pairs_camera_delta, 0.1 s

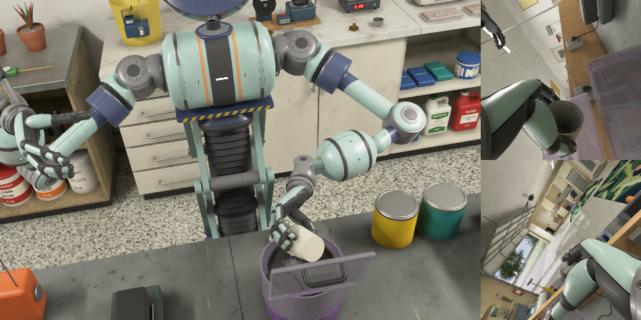R -293 -39 846, 99 2 -11, -9 75 -65, 96, tips 15 -12 123, 21 106 124, 4 106 125, -13 107 122. L 129 179 1038, 34 70 -63, 90 -4 44, 56, tips 16 -9 124, 21 -80 125, 4 -80 125, -13 -73 121. Camera 1925, -8 -77 -64

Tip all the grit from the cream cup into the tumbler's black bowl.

R: position x=+0 y=+0 z=+0 rotation rx=-0.1 ry=+0.1 rz=-0.1 | L: position x=-3 y=-3 z=+0 rotation rx=+2.6 ry=-7.7 rz=+3.5 grip=-15 thumb thumb_x=+0 thumb_y=-16 thumb_z=-2 index index_x=+0 index_y=+10 index_z=-1 middle middle_x=+0 middle_y=+6 middle_z=-1 ring ring_x=+0 ring_y=+2 ring_z=+0
